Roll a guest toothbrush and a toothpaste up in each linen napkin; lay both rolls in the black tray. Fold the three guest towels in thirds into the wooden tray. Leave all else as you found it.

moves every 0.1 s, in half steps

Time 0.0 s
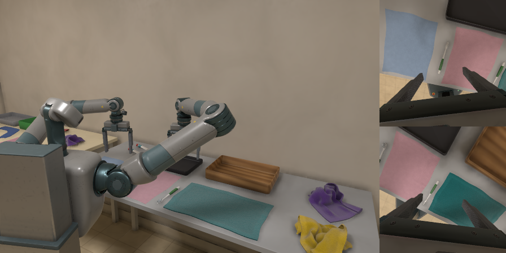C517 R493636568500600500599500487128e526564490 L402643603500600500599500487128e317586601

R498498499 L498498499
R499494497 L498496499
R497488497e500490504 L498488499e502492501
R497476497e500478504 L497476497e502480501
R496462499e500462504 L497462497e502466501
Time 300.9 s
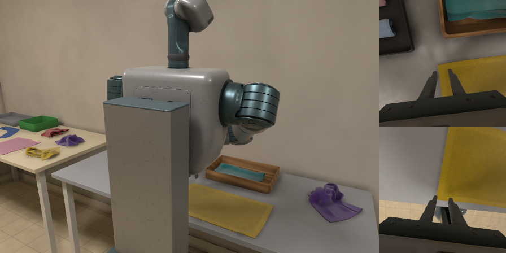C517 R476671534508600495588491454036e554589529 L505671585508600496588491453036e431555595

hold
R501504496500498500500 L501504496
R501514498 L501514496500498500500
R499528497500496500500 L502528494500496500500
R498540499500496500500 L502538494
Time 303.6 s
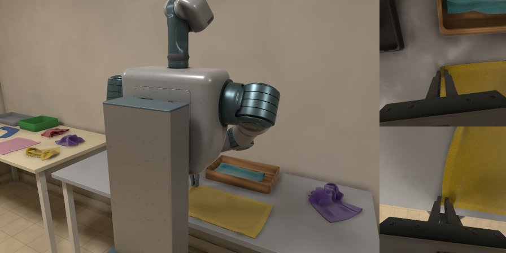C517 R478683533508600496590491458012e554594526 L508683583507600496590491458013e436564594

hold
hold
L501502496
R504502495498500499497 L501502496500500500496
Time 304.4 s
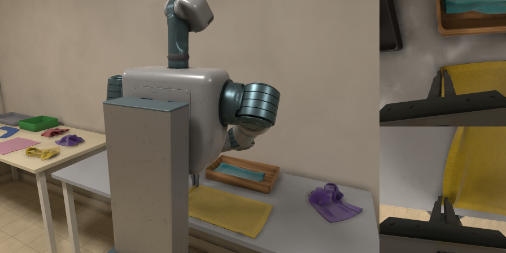C517 R479683532508600495590491458009e555594526 L509683582507600495590491458008e437564594

hold
R503502497500500500495
hold
hold
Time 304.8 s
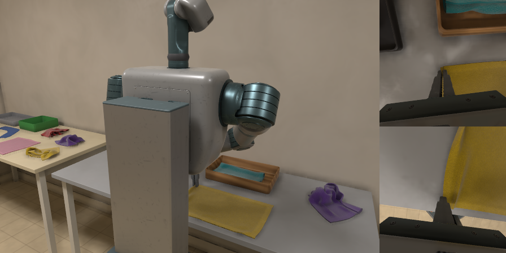C517 R479683532508600496590491458000e555594526 L509683582508600495590491458005e437564594

L501502498502500501490
hold
hold
hold
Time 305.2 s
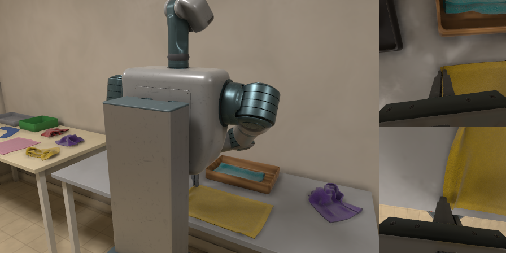C517 R479683532508600495590491458000e555594526 L509683582507600496590492458004e437564594

hold
R503496497
R503490499502500501500
R500482500
R497476501501500503512
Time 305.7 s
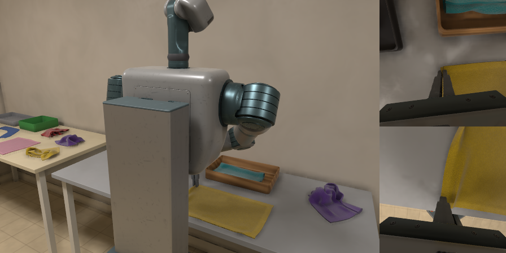C517 R479682532508600496590492458000e555594527 L509683582507600496590491458004e437564594

R495476502501500503500
R493480502501500503524 L499502497
R490484503501500503500
R488488504501500503512
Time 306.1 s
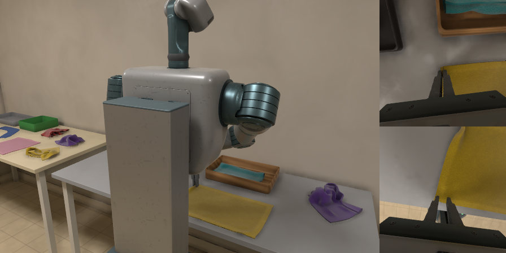C517 R478679533506600497590493458036e556592527 L509683582508600496590491458004e437564594

R490490504
R492494503
R496496500502500501500
hold
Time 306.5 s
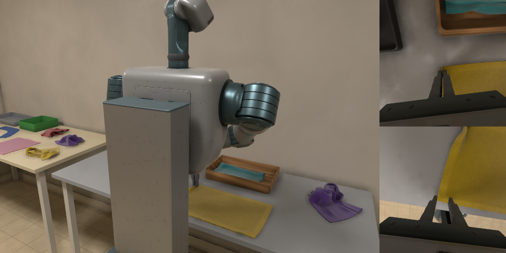C517 R476678534505600497590494458036e555591528 L509683582508600496590491458004e437564594

hold
hold
R501504498
R500510500
R499520502501500503500
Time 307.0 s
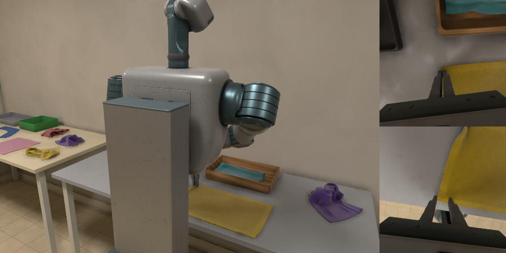C517 R476678534505600497590494458036e555592528 L509683582508600496590491458004e437564594

R499526504
R500526504
R500522504501500503500
hold
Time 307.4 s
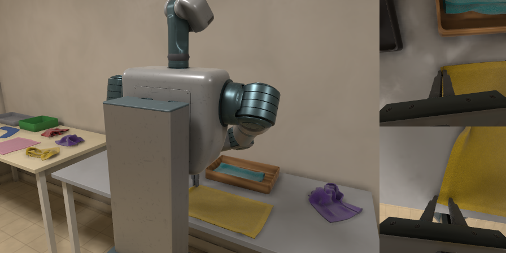C517 R476683535504600498590495458036e554594527 L509683582508600496590491458004e437564594

hold
hold
R505504498
R509504495500500500494
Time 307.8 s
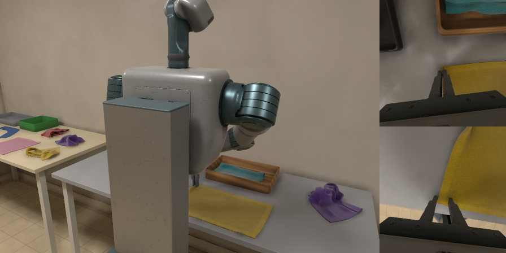C517 R476683535503600498591496458036e555594526 L509683582508600496590491458004e437564594

hold
R511504494500500500490
R511502494
R511502494501500498490
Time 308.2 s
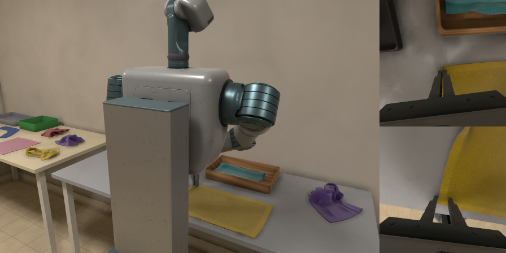C517 R477683534503600498591496458027e556594526 L509683582508600496590491458004e437564594

R509504493501500498490
R509504493501500498490
R509502493500500500490
R509502493500500500496
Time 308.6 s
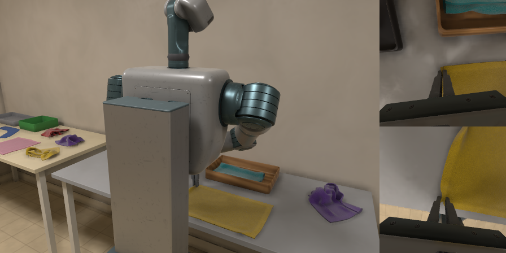C517 R478683534504600498591496458013e557594526 L509683582508600496590491458004e437564594

R509504495
R509504495
hold
hold
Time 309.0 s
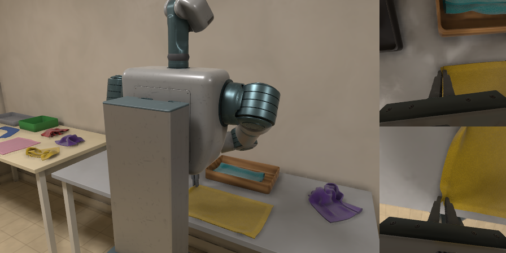C517 R479683533503600498591496458013e558594526 L509683582508600496590491458004e437564594

hold
R506504496500502500496
hold
hold
hold
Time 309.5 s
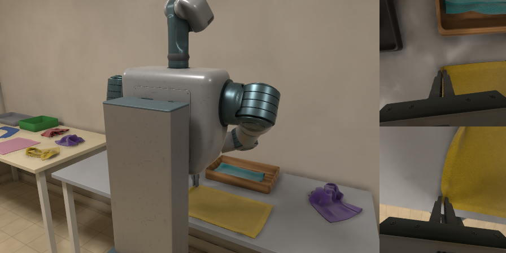C517 R479683533503600498590496457009e558594526 L509683582508600496590491458004e437564594

R503504497501500498497
hold
R503504497500500500495
hold
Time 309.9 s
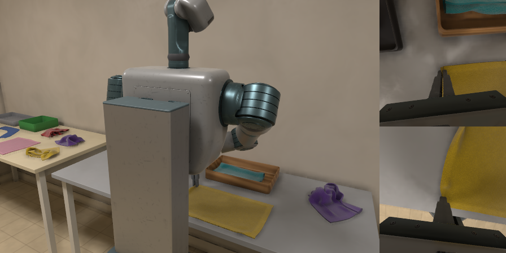C517 R479683533504600498590496457000e558594526 L509683582508600496590491458004e437564594

hold
hold
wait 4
R503498499e501506496
R503492499
